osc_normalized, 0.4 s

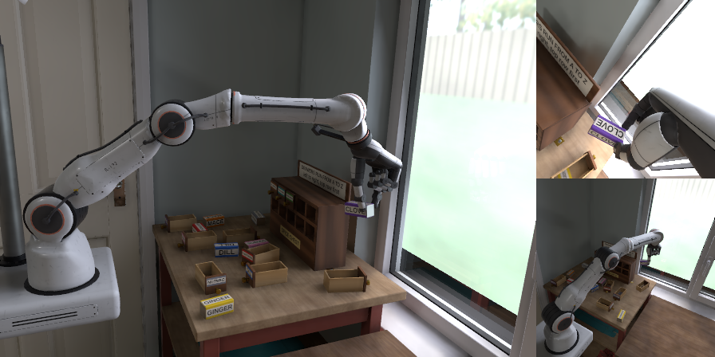R 850 -157 246, 2 -5 -100, 96 28 1, 16, tips 22 41 176, 22 93 178, 9 64 89, -14 60 80, -31 59 73. Base. Camera 130 -1109 600, 39 89 -25, 92 -39 3

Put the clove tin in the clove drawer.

[-0.420, 0.330, 0.273, -0.029, -0.011, 0.116, 1.00, 0.000, 0.000, 0.000, 0.000, 0.000, 0.000, 0.000, 0.000, 0.000, 0.000, 0.000, 0.000, 0.000, 0.000, 0.000, 0.000, 0.000, 0.000]
